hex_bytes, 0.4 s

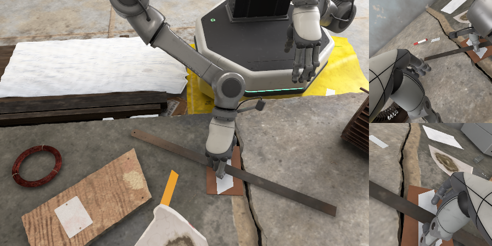R 119 744 428, 17 98 -7, -41 0 -91, 26, tips 15 21 122, 17 80 123, 7 47 80, -11 44 71. L 298 553 646, 0 100 0, -9 0 100, 104, tips 9 10 133, 25 -112 135, 7 -113 135, -11 -113 131. Camera 765, 0 79 62, 100 0 0

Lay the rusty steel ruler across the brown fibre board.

86071B57F800800800C05800800800800800800800800800800800800800800800800800800000800800800800800800800800800800800800
